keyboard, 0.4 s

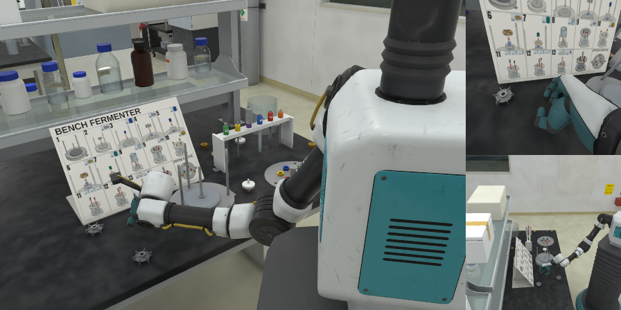R -319 679 919, -48 87 -4, -8 0 100, 14, tips 17 27 107, 17 67 108, 6 44 74, -10 40 66, -21 39 59. Base. Camera 710, -2 46 89, 100 4 0

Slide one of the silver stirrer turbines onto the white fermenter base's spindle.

> d3 r1 w1 x1 B 7 6 0.1
